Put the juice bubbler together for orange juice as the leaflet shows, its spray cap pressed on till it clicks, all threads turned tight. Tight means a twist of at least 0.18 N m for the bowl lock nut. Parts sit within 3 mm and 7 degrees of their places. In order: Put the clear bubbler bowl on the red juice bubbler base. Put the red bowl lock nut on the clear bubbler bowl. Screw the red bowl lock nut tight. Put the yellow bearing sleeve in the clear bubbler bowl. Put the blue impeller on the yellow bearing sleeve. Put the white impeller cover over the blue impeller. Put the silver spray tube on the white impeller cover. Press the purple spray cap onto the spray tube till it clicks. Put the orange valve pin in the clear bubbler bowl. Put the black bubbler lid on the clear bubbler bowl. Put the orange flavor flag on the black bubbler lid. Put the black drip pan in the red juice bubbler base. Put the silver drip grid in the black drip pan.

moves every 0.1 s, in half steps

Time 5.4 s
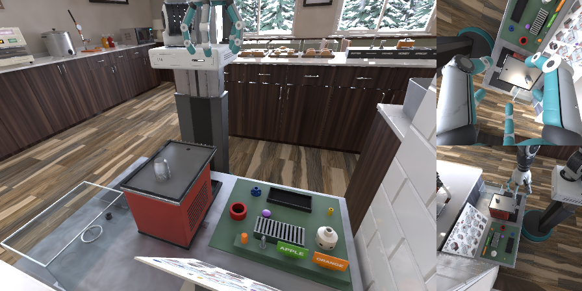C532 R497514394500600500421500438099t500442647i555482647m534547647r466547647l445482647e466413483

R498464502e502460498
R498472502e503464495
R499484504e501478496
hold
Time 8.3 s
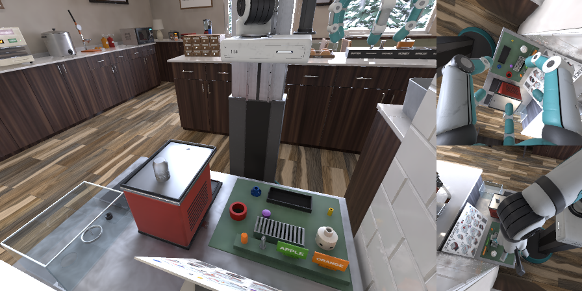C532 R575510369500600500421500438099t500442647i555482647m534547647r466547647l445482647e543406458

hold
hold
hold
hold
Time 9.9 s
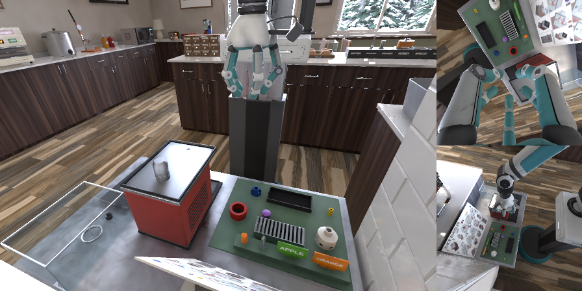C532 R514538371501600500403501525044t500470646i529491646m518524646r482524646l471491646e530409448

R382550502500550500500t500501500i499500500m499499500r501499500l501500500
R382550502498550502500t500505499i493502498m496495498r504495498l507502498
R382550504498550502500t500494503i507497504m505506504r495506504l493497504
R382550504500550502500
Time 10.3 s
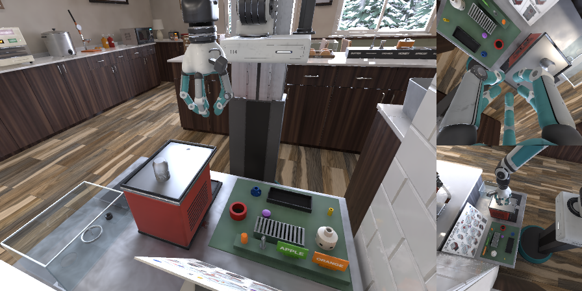C532 R488549371501600500419501559037t500473646i525492645m515521645r485521645l475492645e518414439

R384550502500550502500l494498502
R384552502498550502500
R382550502498550502500
R382550504500550502500m500501500r500501500
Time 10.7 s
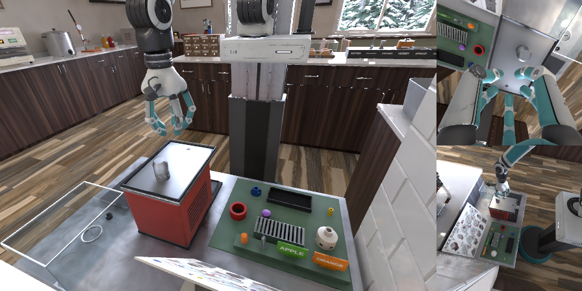C532 R463560372501600500447500585044t500470647i528490647m518524647r482524647l471490646e504424432

R384550502500550502500
R384548502498550502500
R384548502498550502500
R384552502500550502500
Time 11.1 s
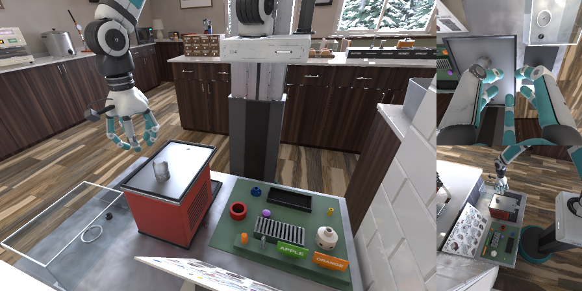C532 R438571372501600500482500598045t500470647i528490647m518525647r482525647l471490646e489437428

R385556501500548502500
R389562500498546502500
R398570502498544502500
R406580501500542502500
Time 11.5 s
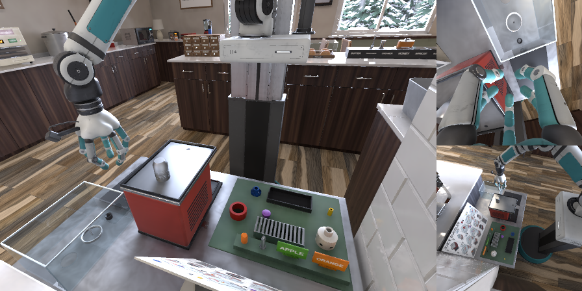C532 R415586373501600500516500599045t500470647i528490647m518525647r482525647l471490646e475456426

R416582500500538502500
R426580500498532502500
R449562499498522502500
R473542498498512502500
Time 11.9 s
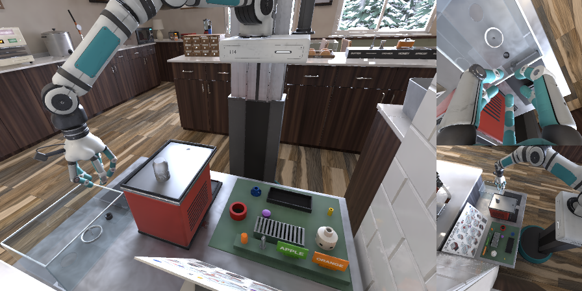C532 R400602373501600500537499593045t500470647i528490647m518525647r482525647l471490646e466480426

R489520498498506502500
hold
hold
hold
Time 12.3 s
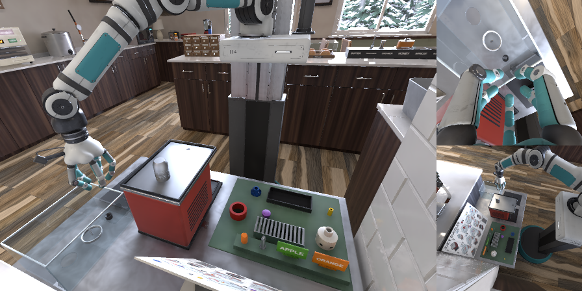C532 R400604373500600500538500592045t500470647i528490647m518525647r482525647l471490646e466484426

hold
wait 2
R504496499
hold
hold
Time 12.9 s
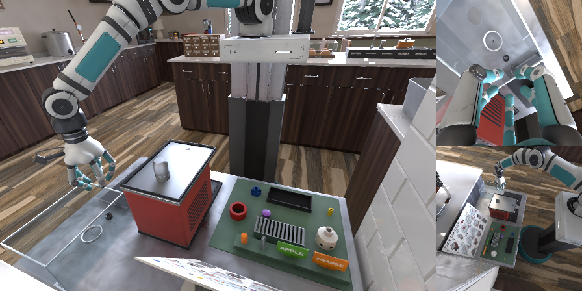C532 R400603373500600500538500592045t500470647i528490647m518525647r482525647l471490646e466484426

hold
R504512501500498500500
R506528499
R506542499500498500500
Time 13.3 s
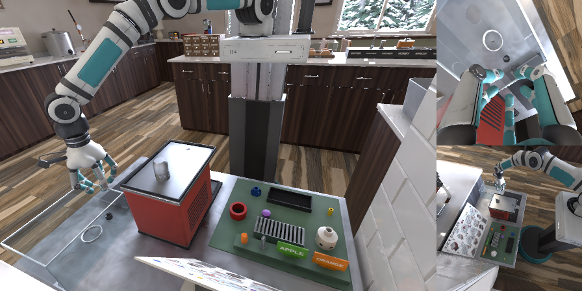C532 R400608372500600500537500593045t500470647i528490647m518525647r482525647l471490646e466486426

R504550499
R502552502496500501500
R503550503495500503500t500502500i498501500m499498500r501498500l501501500
R501544506491500504500t500505500i495502500m497495500r503495500l504502500
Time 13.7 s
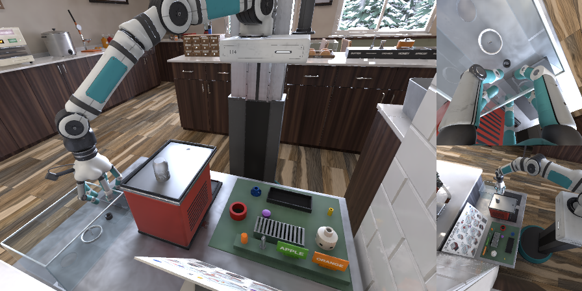C532 R401619372499600498537503593043t500471647i528491647m517524647r483524647l472491646e466496426

R503542505489500505500t500508500i492503500m495493500r505493500l508503500
R503536505489500505500t500510500i490504500m494491500r506491500l510503500
R503528503491500504500t500505500i494502500m496495500r504495500l507502500
R502514502493500504500t500505500i495502500m497495500r503495500l505501500
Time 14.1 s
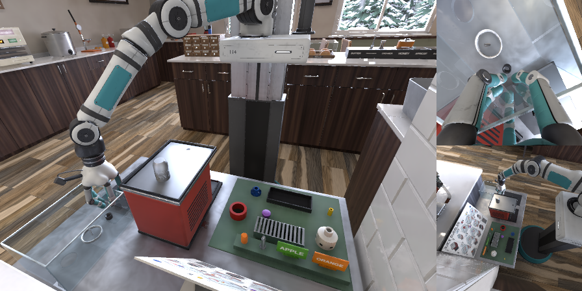C532 R401626373496599490537510592024t500480647i519494647m512516647r488516647l481494647e465499427

R502504502t500504498i494502497m496495497r504495497l505501497
Rt500512494i483505490m489486490r511486490l516505491
Rt500518489i475508482m484478482r516478482l524508483
Rt500523484i469510474m481473473r519473473l530510475
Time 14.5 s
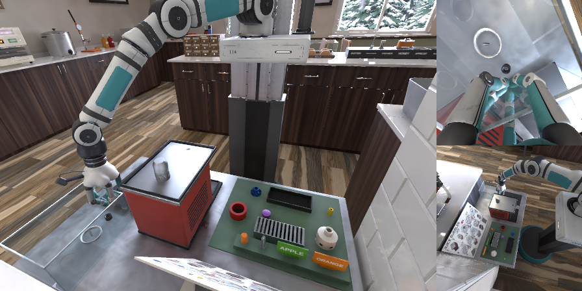C532 R401627373496599490537511592006t500490642i509496642m506510643r493510643l490495642e465499427

Rt500515490i477509482m485479480r515479480l521509483
Rt500508495i485507490m490485488r510485488l513506491
Rt500501498i494504495m495492494r505492494l505504496
Rt500495502i502502501m501499500r500499500l496501502
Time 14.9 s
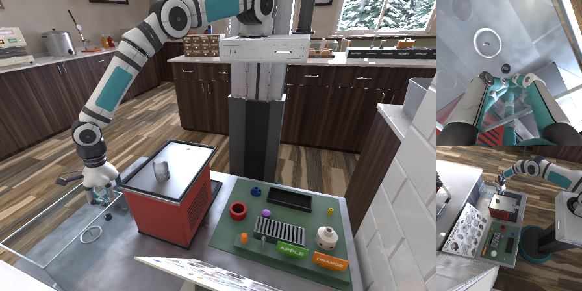C532 R401627373496599490537511592008t500488643i510495643m506510644r493510644l490495642e465499427

Rt500494502i505501502m503501501r498501501l493501503
Rm502500501
Rl496501501
Rt500511494i486507490m491486489r509486489l514506490
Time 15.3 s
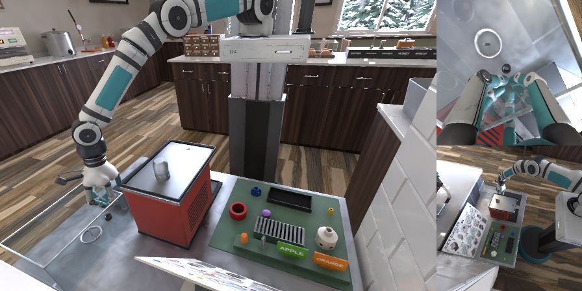C532 R401627373496599489537511592014t500484644i513495644m508512645r492512645l485495644e465498427

Rt500523485i471511475m482473474r518473474l530511476
Rt500526480i466513466m478469465r522469465l535513467
R500494502500500500500t500517487i473511475m482474474r518474474l526511477
Rt500510492i480509483m487480482r513480482l518509485
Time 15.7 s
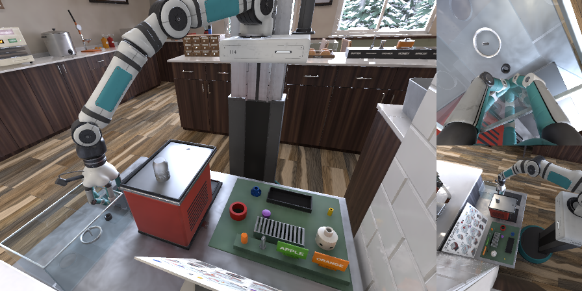C532 R401627373496599490537510592004t500491640i509496642m506509643r494509643l491496641e465499427

Rt500505497i488507491m491486489r508486489l511507492
Rt500499500i496505497m497492495r503492495l503504498
Rt500494502i504503501m502499500r498499500l495502502
Rt500493503i506502502m503501501r497501501l492501503
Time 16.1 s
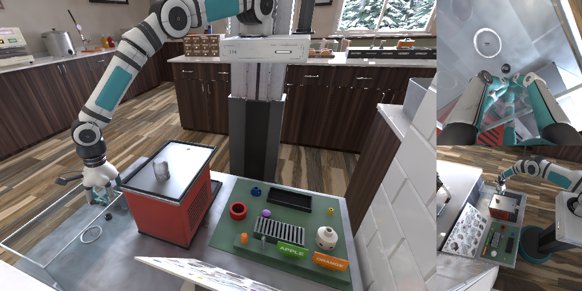C532 R401627373496599490537511592010t500486642i511495643m507511644r493511644l488495643e465499427

Rl493502503
R502498502t500503499i496504497m497493496r503493496l503504498
Rt500517490i478509484m487479483r513479483l522508484
Rt500527480i466513468m479469467r521469467l535512468
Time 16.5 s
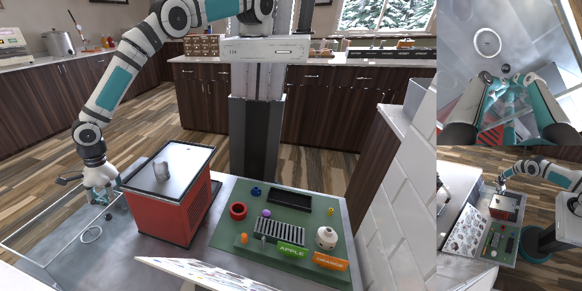C532 R401627373496599490537511592006t500490641i510495642m506509643r493509643l490495642e465499427

Rt500521484i470513470m481472469r519472469l530512471
Rt500512491i477511480m485477478r515477478l522511481
Rt500518485i469513468m480471467r520471467l530513470
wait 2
Ri468513468
hold
R500494500
Rt500518486i467512468l531512470
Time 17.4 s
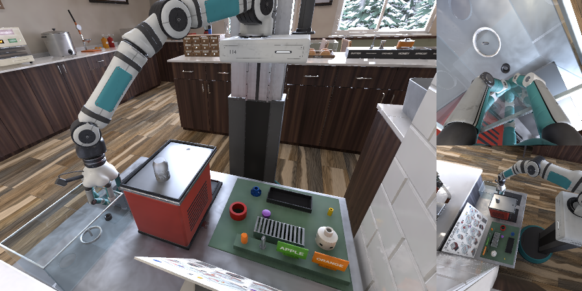C532 R401627373496600491537510593003t500493639i509495642m506509643r494509643l490495641e465499427

hold
hold
R500474500
R500452500
R500422500
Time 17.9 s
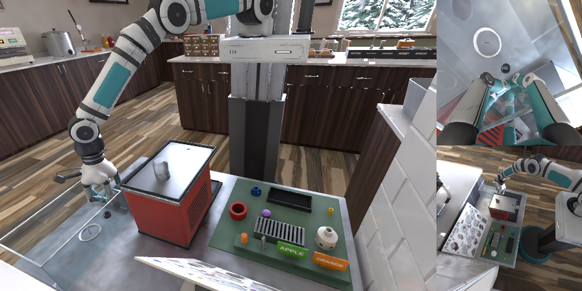C532 R400623373496600491537510593003t500493640i509495642m505509643r494509643l490495641e465495427

R502402502
R502384500
R502384502
R502384500
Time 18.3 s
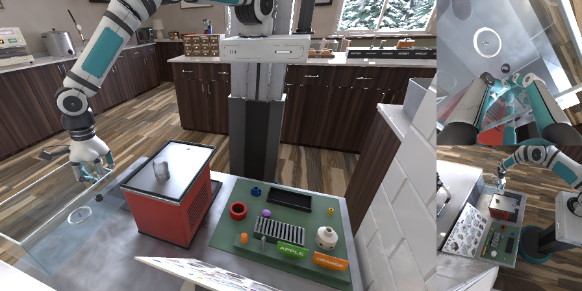C532 R401601373496600491537510593003t500493639i509495642m505509643r494509643l490495641e466475428

R502386500
R502384500
R504386501
R516394507
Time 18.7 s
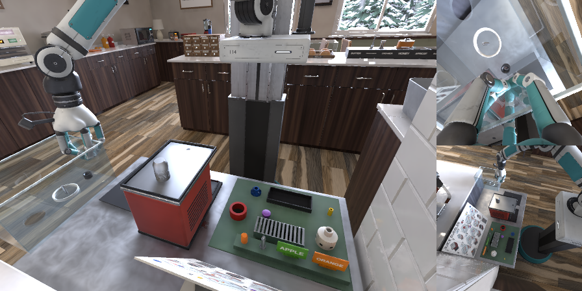C532 R401577373496600491537510593003t500493639i509495642m505509643r494509643l490495641e470458431

R534408515
R561432527496500501500
R586452536
R598464542l531513470
